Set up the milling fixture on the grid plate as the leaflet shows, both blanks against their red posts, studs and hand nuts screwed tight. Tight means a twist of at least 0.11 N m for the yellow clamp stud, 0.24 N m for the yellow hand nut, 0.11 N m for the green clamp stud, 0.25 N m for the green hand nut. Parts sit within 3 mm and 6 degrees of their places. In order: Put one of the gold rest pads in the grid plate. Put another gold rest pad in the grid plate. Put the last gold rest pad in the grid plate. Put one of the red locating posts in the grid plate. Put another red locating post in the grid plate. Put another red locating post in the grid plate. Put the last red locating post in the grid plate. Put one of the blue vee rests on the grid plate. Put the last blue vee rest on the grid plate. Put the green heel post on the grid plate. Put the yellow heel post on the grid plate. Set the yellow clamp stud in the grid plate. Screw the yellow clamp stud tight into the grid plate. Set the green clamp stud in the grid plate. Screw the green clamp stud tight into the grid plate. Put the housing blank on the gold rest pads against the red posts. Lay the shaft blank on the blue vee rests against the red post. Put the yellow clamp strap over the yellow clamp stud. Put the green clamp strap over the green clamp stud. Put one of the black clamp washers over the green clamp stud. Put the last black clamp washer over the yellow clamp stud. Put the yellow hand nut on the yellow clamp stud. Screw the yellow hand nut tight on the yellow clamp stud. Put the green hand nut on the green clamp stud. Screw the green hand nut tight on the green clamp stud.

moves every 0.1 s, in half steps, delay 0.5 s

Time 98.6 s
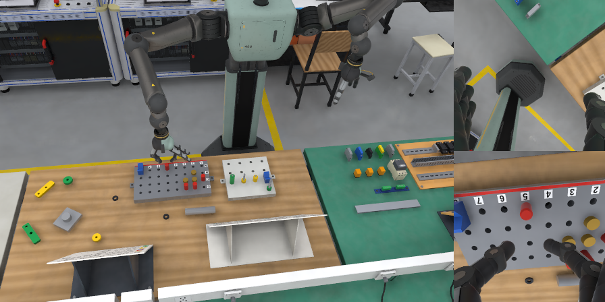C550 R447810504504600491599497515033t500474644i523599632m500525646r477602629e415713572 L637753561500600500442500419126t500576645i523426647m500426647r477426647e677674622

R606500502490500498500
R604500502490500498500i500502498
R602504504490500498500
R604506504490500498500
R602506502490500498500e577502452
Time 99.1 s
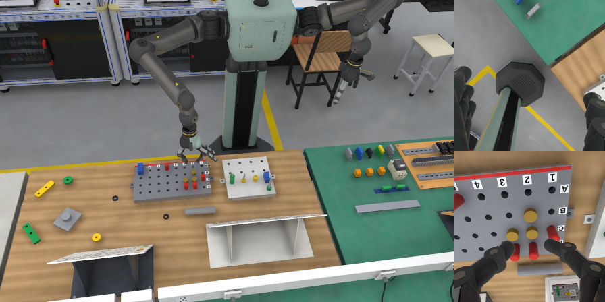C550 R476810504504598482599498515034t500473645i523602630m500525646r477602629e423713564 L637753561500600500442500419126t500576645i523426647m500426647r477426647e677675622

R602506502490500498500
R604504502490498498500
R604506504490500498500
R604506504490500498500
R602506504490500500500e601510472
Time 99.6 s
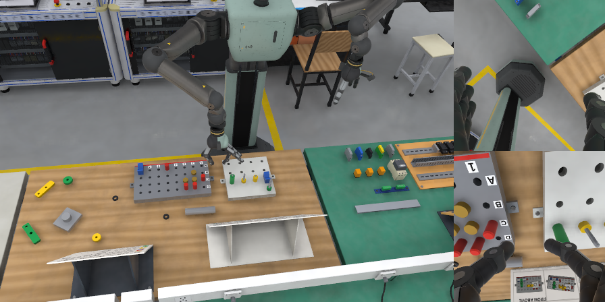C550 R504811504505596473599499514035t500473645i523601631m500526646r477602629e439714550 L637753561500600500442500419126t500576645i523426647m500426647r477426647e677675622

R602506504490500500500e604510478
R600508504490500498500t500499500m500501500e598516488
R580514502492500498500e582520496
R552520503494500498500
R524518504
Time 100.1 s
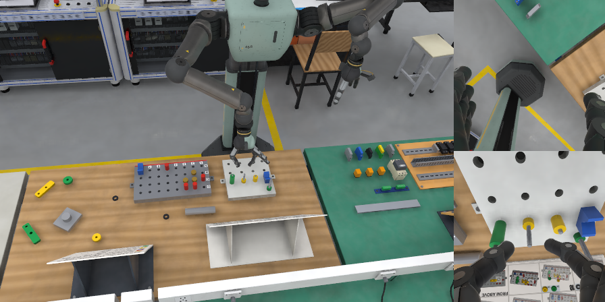C550 R533813503505593464599500515035t500473645i523601631m500526646r477602629e463717540 L637753561500600500442500419126t500576645i523426647m500426647r477426647e677675622

R506506502
hold
hold
hold
hold
